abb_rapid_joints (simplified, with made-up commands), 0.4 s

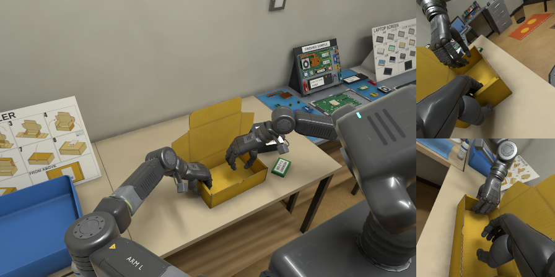R joints 75 47 -73 102 84 -55 -16, 505 -119 868, 6 3 -100, 43 90 5, 27, tips 15 26 124, 21 67 125, 4 68 125, -12 67 121, -28 69 109. L joints 81 29 -89 78 113 -53 -56, 513 29 807, -1 -8 -100, 3 100 -8, 3, tips 17 -39 122, 23 -57 125, 4 -57 125, -12 -56 121, -27 -56 109. Torso joints 240. Base. Camera -29 321 1566, 66 -38 -65, -48 -88 2
T_ROB_R: MoveAbsJ [74.6,47.3,-72.9,101.9,84.2,-55.2,-15.6], v10, fine, tool0;
T_ROB_R: g_MoveTo 26.7;
T_ROB_R: Set_thumb [15.1,25.8,124.0];
T_ROB_R: Set_index [21.0,67.3,125.2];
T_ROB_R: Set_middle [3.8,67.6,125.1];
T_ROB_R: Set_ring [-12.1,67.4,121.3];
T_ROB_R: Set_little [-27.7,69.3,108.8];
T_ROB_L: MoveAbsJ [80.7,29.0,-89.3,77.9,113.0,-53.0,-56.0], v10, fine, tool0;
T_ROB_L: g_MoveTo 3.1;
T_ROB_L: Set_thumb [17.0,-39.0,122.1];
T_ROB_L: Set_index [23.2,-57.4,125.0];
T_ROB_L: Set_middle [4.2,-56.7,124.5];
T_ROB_L: Set_ring [-12.4,-55.8,121.0];
T_ROB_L: Set_little [-27.4,-55.8,108.9];
Set_torso [240.3];
Set_base [0.0,0.0,0.0];

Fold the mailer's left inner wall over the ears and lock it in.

T_ROB_R: MoveAbsJ [73.7,50.0,-71.9,112.8,64.6,-54.1,15.9], v150, fine, tool0;
T_ROB_R: g_MoveTo 27.1;
T_ROB_R: Set_thumb [15.2,25.8,124.0];
T_ROB_R: Set_index [21.0,67.7,125.2];
T_ROB_R: Set_middle [3.7,67.7,125.0];
T_ROB_R: Set_little [-27.8,69.4,108.8];
T_ROB_L: MoveAbsJ [80.6,28.9,-89.4,77.8,113.0,-52.8,-56.0], v10, fine, tool0;
T_ROB_L: g_MoveTo 0.0;
T_ROB_L: Set_thumb [19.0,-65.9,108.4];
T_ROB_L: Set_index [20.1,-38.1,116.3];
T_ROB_L: Set_middle [4.5,-49.0,121.1];
T_ROB_L: Set_ring [-11.9,-51.8,119.5];
T_ROB_L: Set_little [-26.4,-55.8,108.9];
